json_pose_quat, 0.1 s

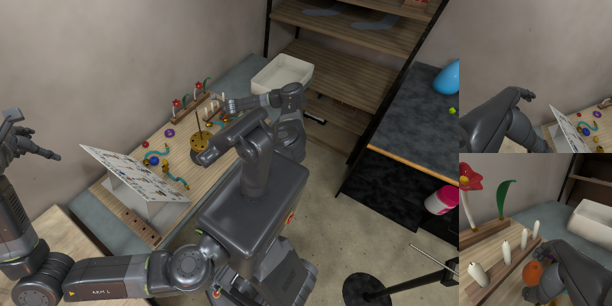R 527 -507 882, 41 13 -90, 30 -95 0, 63, tips 15 8 124, 24 86 126, 6 86 125, -10 40 66, -22 39 60. L 502 246 1386, 16 -44 -88, -99 -3 -16, 96, tips 15 12 123, 23 -106 124, 6 -106 125, -10 -40 66, -22 -39 60. Base. Camera -155 250 1876, 39 -45 -80, -79 -61 -4
{"right": {"position": [0.527, -0.507, 0.882], "rotation": [0.032, -0.964, -0.147, -0.218], "gripper": 0.063, "thumb": [0.015, 0.008, 0.124], "index": [0.024, 0.086, 0.126], "middle": [0.006, 0.086, 0.125], "ring": [-0.010, 0.040, 0.066], "little": [-0.022, 0.039, 0.060]}, "left": {"position": [0.502, 0.246, 1.386], "rotation": [0.104, 0.683, -0.689, 0.219], "gripper": 0.096, "thumb": [0.015, 0.012, 0.123], "index": [0.023, -0.106, 0.124], "middle": [0.006, -0.106, 0.125], "ring": [-0.010, -0.040, 0.066], "little": [-0.022, -0.039, 0.060]}, "base": [0.000, 0.000, 0.000]}

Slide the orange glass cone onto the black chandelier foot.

{"right": {"gripper": 0.057, "thumb": [0.015, 0.013, 0.124], "index": [0.024, 0.082, 0.126], "middle": [0.006, 0.081, 0.125], "ring": [-0.010, 0.040, 0.067], "little": [-0.021, 0.040, 0.060]}, "left": {"position": [0.503, 0.246, 1.386], "rotation": [0.104, 0.683, -0.689, 0.218], "ring": [-0.010, -0.040, 0.067], "little": [-0.021, -0.039, 0.060]}}
